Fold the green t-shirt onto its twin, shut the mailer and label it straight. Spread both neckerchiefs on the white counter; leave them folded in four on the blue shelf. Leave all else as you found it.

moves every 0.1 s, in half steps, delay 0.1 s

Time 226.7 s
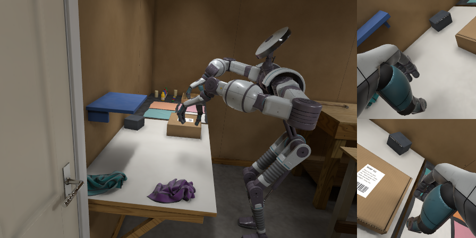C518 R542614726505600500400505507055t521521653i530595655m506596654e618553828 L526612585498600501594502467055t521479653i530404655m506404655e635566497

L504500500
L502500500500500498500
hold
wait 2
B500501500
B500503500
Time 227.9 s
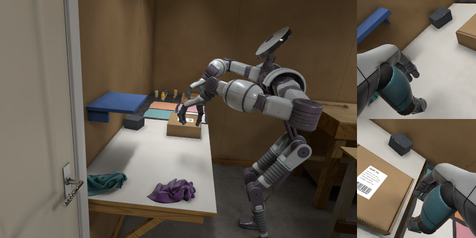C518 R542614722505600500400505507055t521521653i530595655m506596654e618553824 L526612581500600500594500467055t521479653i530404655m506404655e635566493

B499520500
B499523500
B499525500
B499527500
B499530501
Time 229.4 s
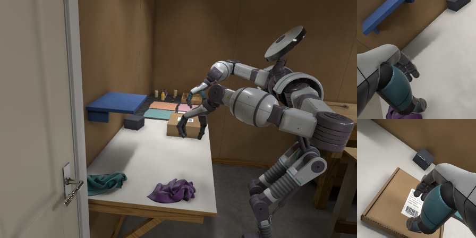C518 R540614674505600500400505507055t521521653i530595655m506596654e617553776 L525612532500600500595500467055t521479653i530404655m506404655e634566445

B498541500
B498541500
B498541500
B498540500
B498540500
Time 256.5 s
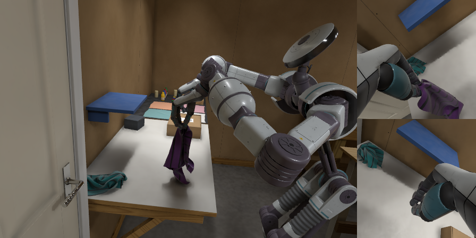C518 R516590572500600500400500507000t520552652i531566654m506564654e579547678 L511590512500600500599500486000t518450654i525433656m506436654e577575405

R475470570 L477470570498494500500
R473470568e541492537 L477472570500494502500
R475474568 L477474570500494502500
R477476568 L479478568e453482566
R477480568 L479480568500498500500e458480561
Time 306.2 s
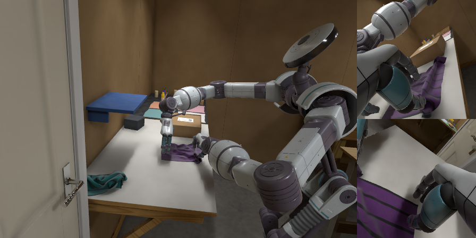C518 R495651573500600500493500400043t521526653i530590655m506589655e575581673 L540648566485584552523554419042t521473653i530410654m506411654e580597408

R500510502
R502522502
R502530504
R502532504
R502530504
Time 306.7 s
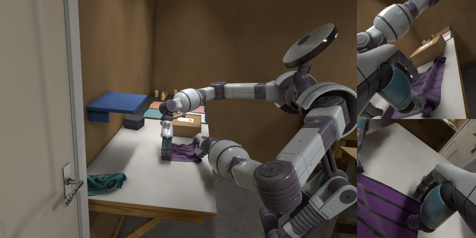C518 R495656573500600500493500400043t521526653i530590655m506589655e576584673 L540648566485584552523554419042t521473653i530410654m506411654e580597409

R502528502
R500518500
R500512500
R500508500
R502510500
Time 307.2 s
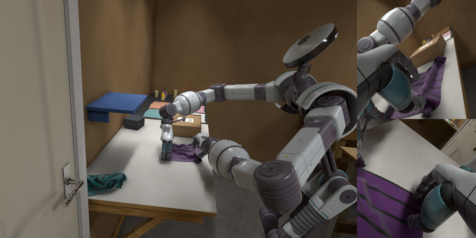C518 R496661574500600500493500400042t522526653i530589655m506589655e576587673 L540648566485584552523554419042t521473653i530410654m506411654e580597409

hold
Rm500501500
R500508502
Rt500501500
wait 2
Rt500503500i500497500m500497500
Rt500505500i500495500m500495500
hold
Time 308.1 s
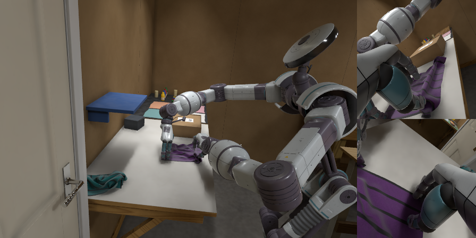C518 R496661574500600500493500400042t521527653i530589655m506589654e576587673 L540648566485584552523554419042t521473653i530410654m506411654e580597409

Rt500504500i500495500m500495500
Rt500504500i500495500m500495500
Rt500504500m500495500
Rt500504500i500495500m500495500
Rt500505500i500496500m500495500
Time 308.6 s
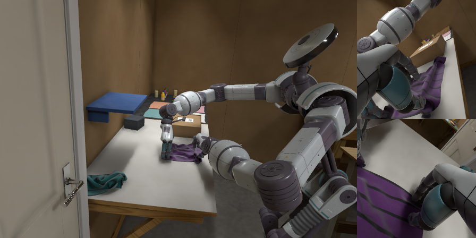C518 R496661574500600500493500400029t521532653i530581654m506580654e576587673 L540648566485584552523554419042t521473653i530410654m506411654e580597409

Ri500495500m500495500
Rt500505500i500495500m500495500
Rt500505500i500495500m500495500
Rt500505500i500495500m500495500
Rt500506500i500495500m500495500
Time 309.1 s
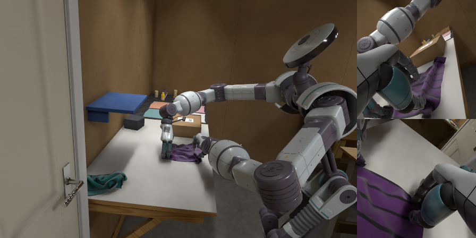C518 R496661574500600500493500400016t521537653i530574655m506573655e576587673 L540648566485584552523554419042t521473653i530410654m506411654e580597409

Rt500506500i500495500m500495500
R502508500t500506500i500495500m500495500
Rt500507500i500495500m500495500
Rt501507500i500495500m500495500
Rt501508500i500494500m500495500
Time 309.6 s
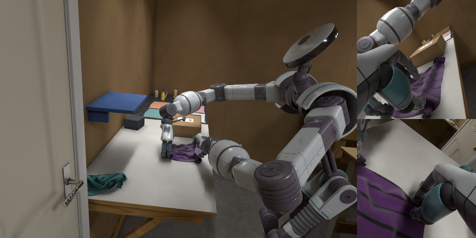C518 R496661574500600500493500400002t521544654i530567655m506565655e576587673 L540648566485584552523554419042t521473653i530410654m506411654e580597409

R500508498t501509499i500495499
Rt502516495i500490496m500495497
R500508500t503528490i499483493m501492495
Rt504537485i498478491m501489494
hold
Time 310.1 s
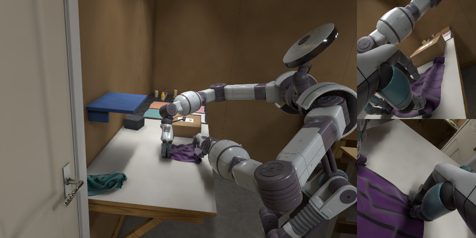C518 R496661574500600500493500400000t521545655i531562654m506560654e576587673 L540648566485584552523554419042t521473653i530410654m506411654e580597409

hold
hold
hold
hold
R500508500
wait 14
R496496498
R492490497
R486482495498500500500
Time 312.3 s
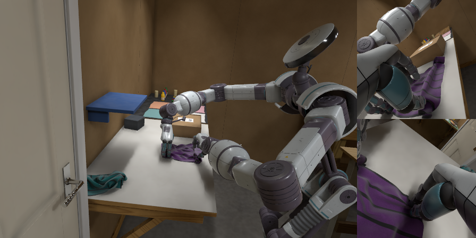C518 R496660574500600500493500400000t521546655i531563655m505559653e576587673 L540648566485584552523554419042t521473653i530410654m506411654e580597409

R483478493498502500500
R477480494498510500500
R471486492500518500500
R469492492500522500500
R469494492500522500500
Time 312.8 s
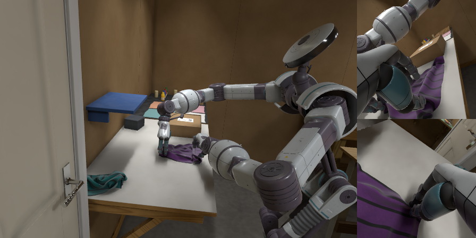C518 R490656572500600499486499401000t521546655i531563655m505559653e574585671 L540648566485584552523554419042t521473653i530410654m506411654e580597409

R469496492500520500500e489486491
R467496492500520500500
R465496492500522500500
R465498492500522500500
R463498493500522502500
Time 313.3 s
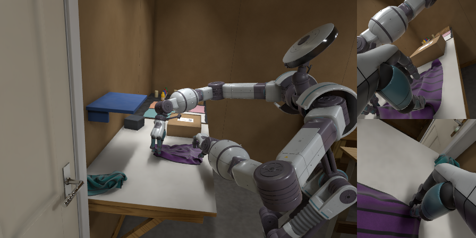C518 R482655570501600499467500406000t521546655i531563655m505558653e571583668 L540648566485584552523554419042t521473653i530410654m506411654e580597409

R464500495500522502500
R466500494500518502500
R472500496500516500500e489488487
R476498496500512500500
R482498497500510502500
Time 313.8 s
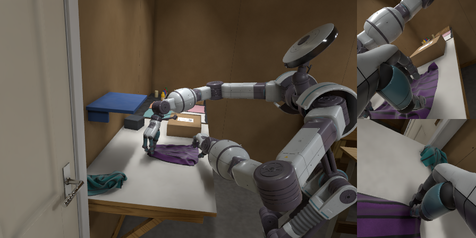C518 R473655568501600499451500413000t521546655i531563655m505558653e568581664 L540648566485584552523554419042t521473653i530410654m506411654e580597409

R492502499
hold
hold
hold
hold
hold
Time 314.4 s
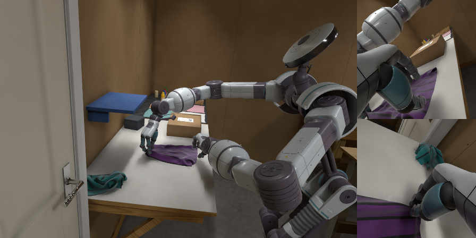C518 R470654568500600499447499415000t521546655i531563655m505558653e567580662 L540648566485584552523554419042t521473653i530410654m506411654e580597409

L496498496496504498500
L491496491488508499500
L487492487484510497500
L487494487482510497500e453392521
L485492485480510497500e458390525
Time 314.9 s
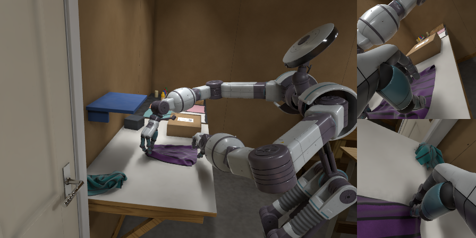C518 R470654568500600499447500415000t521546655i531563655m505558653e567580663 L538647564488588546519548414042t521473653i530410654m506411654e574584410

L487494483478512496500e458384533
L480492479476512496500e464390535
L480492479474512496500e476426528
L478490477472514496500e483458521
L478490475470516496500
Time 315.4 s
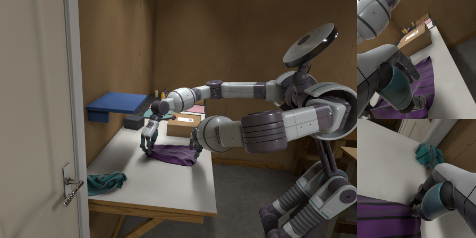C518 R470654568500600499447499415000t521546655i531563655m505558653e567580662 L533646558494596528511529405042t521473653i530410654m506411654e566559417

L476490474468518496500
L476488476468518496500
L481492481472514496500
L485494487480510497500
L493496492488504499500
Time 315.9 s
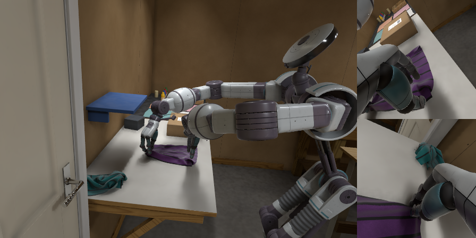C518 R470654568500600499447500415000t521546655i531563655m505558653e567580663 L528644551500600504497504400042t521473653i530410654m506411654e561553423

L498498496
hold
L500500500
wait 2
L500500500500496500500
L500500502500492500500
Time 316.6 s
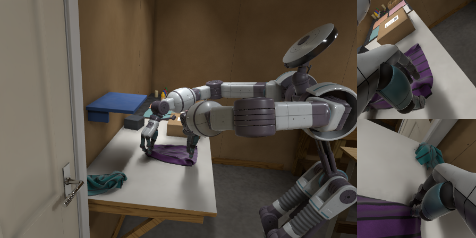C518 R470654568500600499447499415000t521546655i531563655m505558653e567580663 L528643550500600500497500400042t521473653i530410654m506411654e560551425

L500500502500488500500e500480504
L498500502500484500500
L498500502500480500500
L500504504500476500500
L498500504500472502500e499456514
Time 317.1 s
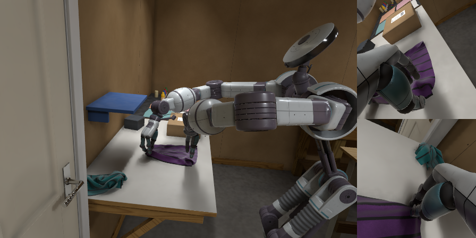C518 R470654568500600499447499415000t521546655i531563655m505558653e567580662 L527643551501600500509500400042t521473653i530410654m506411654e560547426

L498502504500468502500
Re500502500 L498502504500466500500e500486502
L500504504500464500500e501526492
L498504504500462500500
L496504504500462502500
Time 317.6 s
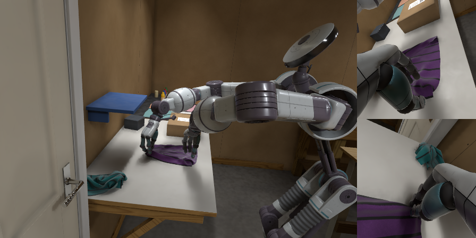C518 R471654568500600499447499415000t521546655i531563655m505558653e567580663 L527644552501600500537500407042t521473653i530410654m506411654e560543427

L498504506500462502500
L498504506500462502500
L498506506500462502500
L498508504500462502500e491530511
L498508504500462500500e489526513
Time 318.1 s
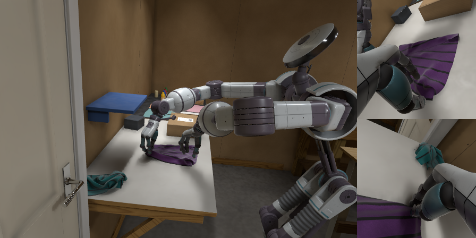C518 R470654568500600499447499415000t521546655i531563655m505558653e567580663 L527645553501600500566500425042t521473653i530410654m506411654e559552426

L498506506500462502500e485524521
L500510506500462502500
L500508506500462502500
L500510504500462500500
L500510504498462500500e479514538
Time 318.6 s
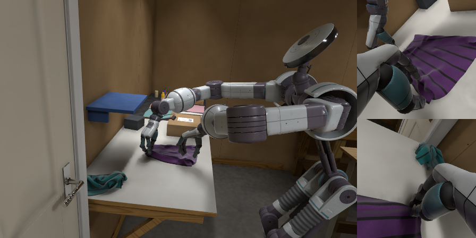C518 R470654568500600499447499415000t521546655i531563655m505558653e567580663 L526647554500600501588500452042t521473653i530410654m506411654e556559431

L500512506498464500500
L500512506498468500500
L500514506498472500500
L498516504498474500500
L498518504498476500500e484514533
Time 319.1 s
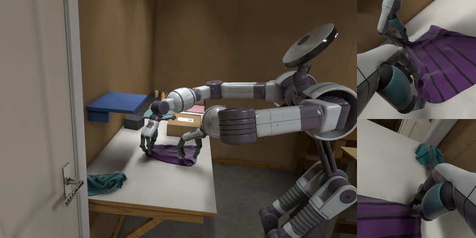C518 R470654568500600499447500415000t521546655i531563655m505558653e567580663 L526650556500600501598500482042t521473653i530410654m506411654e551564439

L500520504498478500500e486514531
L500518504500480500500e490516527
L500516504500482500500
L500514502500486500500
L500514504498488500500
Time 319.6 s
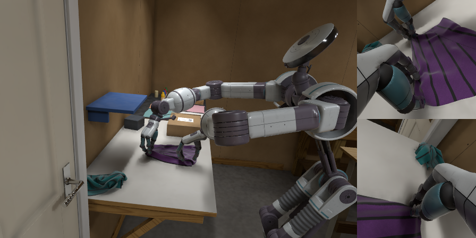C518 R470654568500600499447499415000t521546655i531563655m505558653e567580663 L526655557500600501600500502042t521473653i530410654m506411654e549569446

L500510502498490500500
L500508502500492500500
hold
L500502500
hold
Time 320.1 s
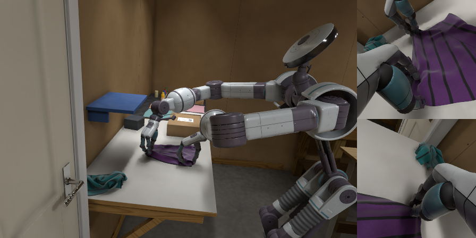C518 R470654568500600499447499415000t521546655i531563655m505558653e567580663 L526657557501600500600499510042t521473653i530410654m506411654e548571449

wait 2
L500502500
L500504500
L500506500
L500506500
L500506500
